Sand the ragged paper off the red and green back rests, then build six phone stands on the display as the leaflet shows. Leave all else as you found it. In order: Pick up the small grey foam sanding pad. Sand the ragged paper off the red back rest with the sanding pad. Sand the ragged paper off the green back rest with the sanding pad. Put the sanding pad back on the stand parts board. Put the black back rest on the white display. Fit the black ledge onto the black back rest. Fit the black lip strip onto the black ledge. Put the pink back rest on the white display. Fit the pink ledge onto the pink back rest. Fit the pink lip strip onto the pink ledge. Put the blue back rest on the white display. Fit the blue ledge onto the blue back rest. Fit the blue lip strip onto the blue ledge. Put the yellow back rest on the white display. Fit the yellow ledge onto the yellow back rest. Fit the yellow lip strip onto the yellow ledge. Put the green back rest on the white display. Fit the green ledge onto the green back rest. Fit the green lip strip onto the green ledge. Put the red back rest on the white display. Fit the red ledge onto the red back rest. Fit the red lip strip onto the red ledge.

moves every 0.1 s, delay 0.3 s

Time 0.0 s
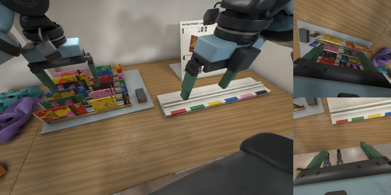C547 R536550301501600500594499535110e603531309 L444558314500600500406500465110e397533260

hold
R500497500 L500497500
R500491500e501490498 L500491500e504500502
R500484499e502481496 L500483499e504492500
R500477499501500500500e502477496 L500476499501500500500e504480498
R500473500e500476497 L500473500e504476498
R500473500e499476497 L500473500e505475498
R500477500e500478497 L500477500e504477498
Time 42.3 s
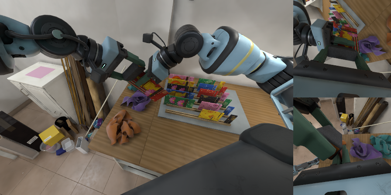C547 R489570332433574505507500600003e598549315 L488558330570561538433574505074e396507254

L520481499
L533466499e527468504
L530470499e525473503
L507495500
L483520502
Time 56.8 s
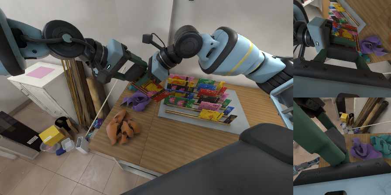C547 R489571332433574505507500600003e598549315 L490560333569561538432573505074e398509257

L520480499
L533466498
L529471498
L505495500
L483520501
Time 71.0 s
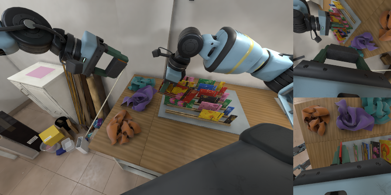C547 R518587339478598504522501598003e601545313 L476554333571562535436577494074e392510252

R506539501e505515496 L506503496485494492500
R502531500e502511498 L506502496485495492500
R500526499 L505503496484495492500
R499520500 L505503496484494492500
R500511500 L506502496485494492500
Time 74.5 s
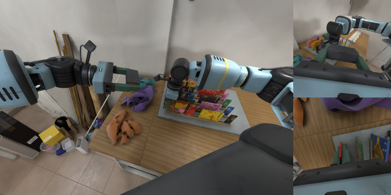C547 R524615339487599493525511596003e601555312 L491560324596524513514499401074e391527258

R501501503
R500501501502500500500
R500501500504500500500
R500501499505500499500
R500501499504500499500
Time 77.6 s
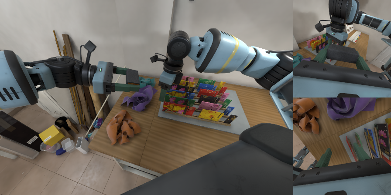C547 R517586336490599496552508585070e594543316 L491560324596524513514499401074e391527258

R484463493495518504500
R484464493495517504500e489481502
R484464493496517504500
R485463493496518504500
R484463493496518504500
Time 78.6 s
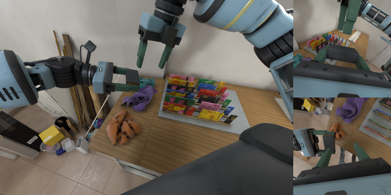C547 R499545328471595493591530530070e582525318 L491560324596524513514499401074e391527258

R487512497499504501500
R491518498
R495514499
hold
hold
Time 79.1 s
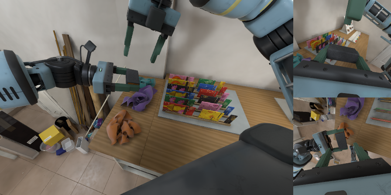C547 R492542325467594494593534512070e579523319 L491560324596524513514499401074e391527258

hold
R497507499
R494514497501499500500
R492518497
R492519497
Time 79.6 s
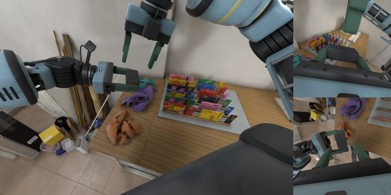C547 R490545325466594494593534512070e578524319 L491560324596524513514499401074e391527258

R493520498
R493519499
R494517499
R495514499
R497508500
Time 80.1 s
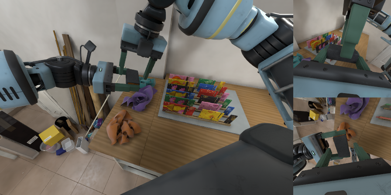C547 R486556324467594494593534513070e577529320 L491560324596524513514499401074e391527258

R499503500
hold
R500500500500500500460
R500500500500500500460
R500500500500500500460
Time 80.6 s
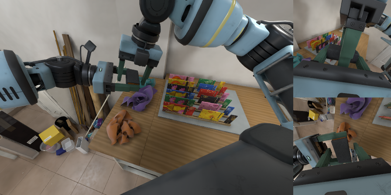C547 R485560323467594494593534513070e576531321 L491560324596524513514499401074e391527258

R500500500500500500460
R500499500500500501460
hold
hold
R499500500
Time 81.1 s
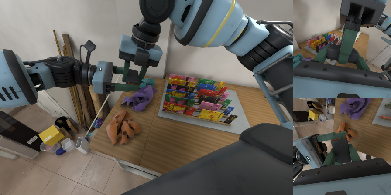C547 R485560323467594495593534514039e576531321 L491560324596524513514499401074e391527258

hold
hold
L500500500500500499514
hold
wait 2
L499500500500500499500
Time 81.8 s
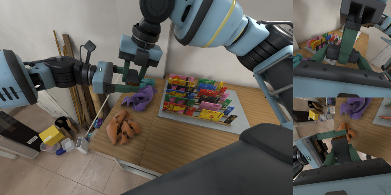C547 R485560323466594495593534513039e576531321 L491560324596524513514498401088e390527258

L495498499500500495500
L491497498501500492500
R500500500 L490498498501500491500
L491497498501500491500
L495498499
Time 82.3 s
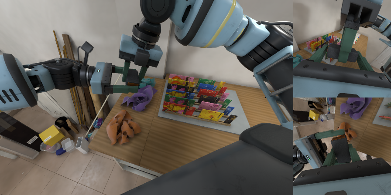C547 R485560323466594495593534513039e576531321 L489559323598517513514498401088e388532257

L498500500500500498500
hold
L500500500500500500460
L500500500500500500460
L501500500500500500460
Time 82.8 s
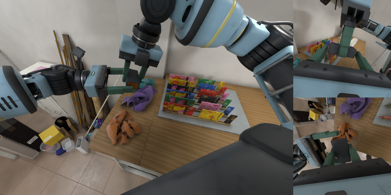C547 R485560323466594495593534513039e576531321 L486558323599509514514498401088e385538255

L501500499500500500460
L501500499500500500490
L500500499500500500490
L500500500500500500490
hold
R500500500500500500526
R500500500
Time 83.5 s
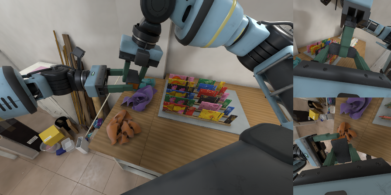C547 R485560323466594494593534514039e576531321 L486558323599509514514498401074e385538255

hold
hold
R501498500
R505487501
R510475502500500500461e505486497
R517470504500499499500e509483495 Le500499500
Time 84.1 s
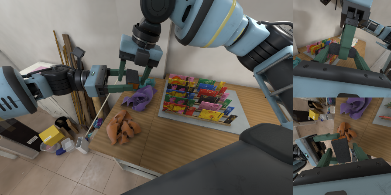C547 R485560323466594494593534514065e576531321 L486558323599509514514498401074e385538255

R521473506501496499500
R522491509502491498500
R520510510503485496500
R520522511503483495500 L499500501504501503500
R522525513504483496500 L498500501509503505500
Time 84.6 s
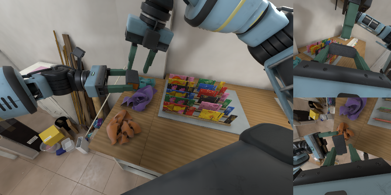C547 R493547326467594494592533518027e581526319 L486558323599509514514498401074e385537255

R523526513504482496500 L498499501512504507500e504488502
R524527513504482495500 L498498502514504509500
R523527513504483496500 L497498502515504509500
R522527513503483496500 L496500502515505509500
R523526513504482496500 L496499503516505509500
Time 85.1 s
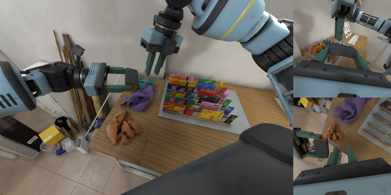C547 R505560332477597492583524550026e587533318 L485558323598515511509513401074e387533256

R523526513504482496500 L496498503516505509500
R523526513504483495500 L496498502515504509500
R523525514504483495500e510506496 L496498503515504509500e504486499
R523526514504483496500e512506495 L496499503516505509500
R522525514504483496500 L497498503516505509500
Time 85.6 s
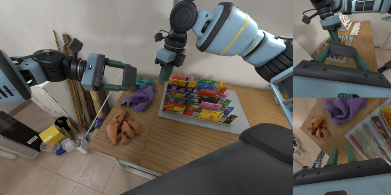C547 R518575340488599493563513576026e594540317 L483557325595529509496543410074e388528256

R519522512504482496500 L496499503516504510500
R515519509504483496500 L496498504515504510500
R513521508503488497500 L496498504515504509500
R512525507501493498500 L496498503516505509500
R509526505501497499500 L496499503516505509500
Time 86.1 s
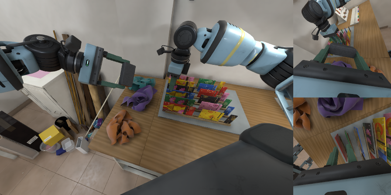C547 R530588347497600498535503594026e599544314 L481556326590543512479565427074e390521255

R505523503501499500500 L496498504515504509500e503488498
R502513501 L495498504515504509500e502487496
L495498504516505509500
L496498504516505509500
L496497504515504509500
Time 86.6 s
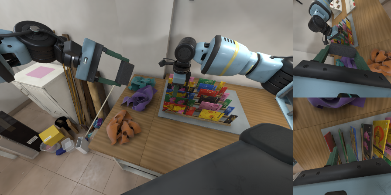C547 R534600349500600500526500597026e601549313 L479555329583553519461578452074e390516254

R500500500 L496497504515504509500
L495498504515504509500
L495497504516504509500
L496497504515504509500e501490495
L497498504512504507500e501492496
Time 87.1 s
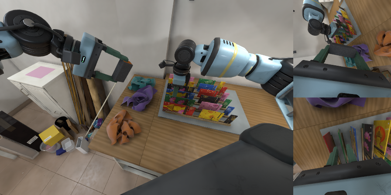C547 R534601349500600500526500597026e601549313 L476554331575560529444580481074e390512252

L498499502508503505500
L498499501504501503500
L499499501
hold
hold
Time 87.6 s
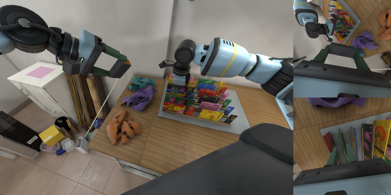C547 R534601349500600500526500597026e601549313 L475553333569562538433574502074e391509250

R499509500
R498518500
R499523500
R500523500e499506500
R500523500e499505500
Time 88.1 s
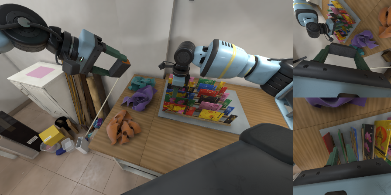C547 R534605349500600500526500597026e601550313 L474553333569562538432574502074e391509250

R500522500500500500500
R500521500
R500517500
R500510500
hold
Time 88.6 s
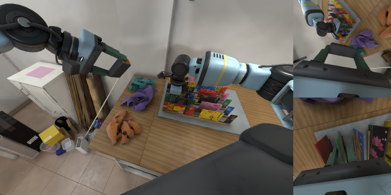C547 R534617349500600500526500597026e600554313 L475553333569562538432574502074e391509250

hold
R500500500500500500474
hold
hold
hold
hold
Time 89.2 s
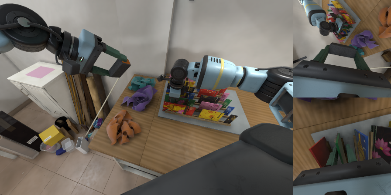C547 R534620350500600500526500597018e600555313 L475553333569562538432574502074e391509250

hold
R501489500
R501477500
R501466501
R500458500
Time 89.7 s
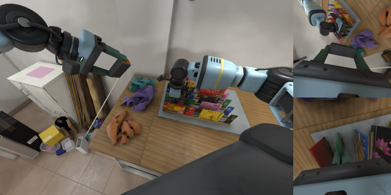C547 R534618349500600500526500597003e600555313 L475553333569562538432574502074e391509250

R496452498e497481503
R490451497500500501500e495479504
R484462495501498506500
R479475493502496512500
R475482492502496516500
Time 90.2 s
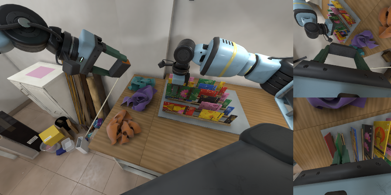C547 R532595349499600501526500597003e600546314 L474553333569562538432574502074e391509250

R471486491502496517500
R468488490503495518500
R466488490503495518500
R466488489503496518500e503504498
R467488489502496519500e503504498
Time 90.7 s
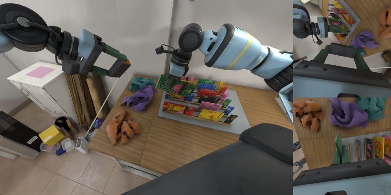C547 R517584344471596504518501598003e602546312 L475553333569562538432574502074e391509250

R468487489502495519500
R469487489503495518500
R472488489503497514500
R477489488502498509500
R481489487500499505500
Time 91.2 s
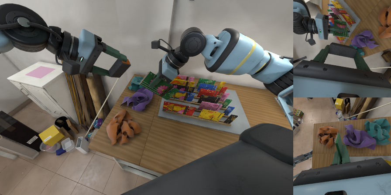C547 R499577338440580504508501600003e603550312 L475553333569562538432574502074e391509250

R484488487500499502500
R491492492
hold
hold
hold
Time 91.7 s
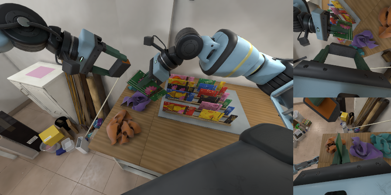C547 R490571332433574504506500600003e599550314 L475553333569562538432574502074e391509250

hold
L506505492501500499500
L512510484
L513511486501500500500
L512509494
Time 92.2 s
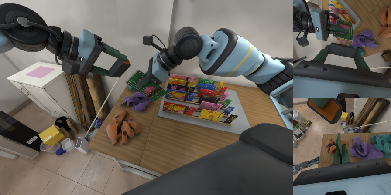C547 R490571332433574504506500600003e599550314 L476553331569561538433574503074e391508250

L511509500
L509507504
L505504503
L501501501
hold
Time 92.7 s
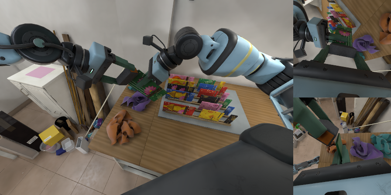C547 R490571332433574504506500600003e599550314 L482559329569561539433574503074e393508251

hold
L488516502
L480526503e487518499
L495508502e499503501
L519481500e517479503
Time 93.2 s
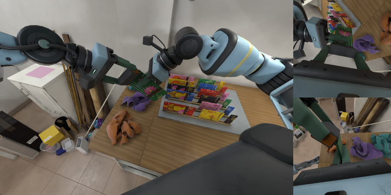C547 R490571332433574505507500600003e598550314 L480561329569561539433574504074e391510251

L534467499
L532470499
L507495501
L482520502
L469534503
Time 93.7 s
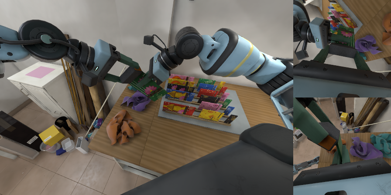C547 R490571332432573504506500600004e599550314 L487554329569561539432574503074e397503252

L472532502
L496507501
L520482499e516480503
L533468499e525470504
L530471500e523476504
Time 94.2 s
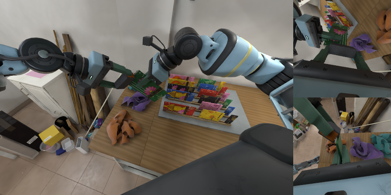C547 R490571332433574504506500600003e600550314 L478564329570560539434575503074e390512251

L507494501
L483520502
L470534503
L472531502
L495507501
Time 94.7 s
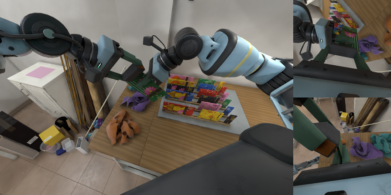C547 R490572332433574504506500600004e599550314 L484558329569561539433574503074e395506252

L520482499
L534467499e527468504
L531470499
L507495501
L483520502
